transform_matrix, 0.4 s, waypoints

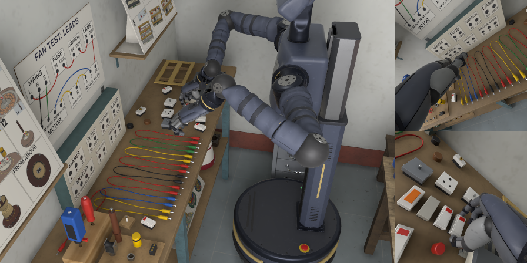R 486 -96 826, 0 0 -100, 100 -9 0, 27, tips 15 17 125, 15 75 125, 6 44 74, -10 41 66, -21 39 59. L 380 390 1069, 0 0 -100, -100 0 0, 0, tips 64 -96 80, 23 -80 105, 5 -84 111, -13 -78 106, -31 -69 91. Base. Camera 155 1460 1947, 15 -77 -63, -99 -16 -3
right matrix: 0.094 0.996 -0.004 0.486 0.996 -0.094 0.001 -0.096 0.001 -0.004 -1.000 0.826; gripper: 0.027; thumb: 0.015 0.017 0.125; index: 0.015 0.075 0.125; middle: 0.006 0.044 0.074; ring: -0.010 0.041 0.066; little: -0.021 0.039 0.059
left matrix: 0.000 -1.000 0.000 0.380 -1.000 0.000 0.000 0.390 0.000 0.000 -1.000 1.069; gripper: 0.000; thumb: 0.064 -0.096 0.080; index: 0.023 -0.080 0.105; middle: 0.005 -0.084 0.111; ring: -0.013 -0.078 0.106; little: -0.031 -0.069 0.091
base: 0.000 0.000 0.000

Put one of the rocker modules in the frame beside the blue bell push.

right matrix: 0.094 0.996 -0.005 0.486 0.996 -0.094 0.001 -0.097 0.000 -0.005 -1.000 0.833; gripper: 0.010; thumb: 0.015 0.031 0.122; index: 0.016 0.061 0.123; middle: 0.006 0.044 0.068; ring: -0.010 0.041 0.061; little: -0.020 0.039 0.055
left thumb: 0.065 -0.096 0.079; index: 0.023 -0.081 0.105
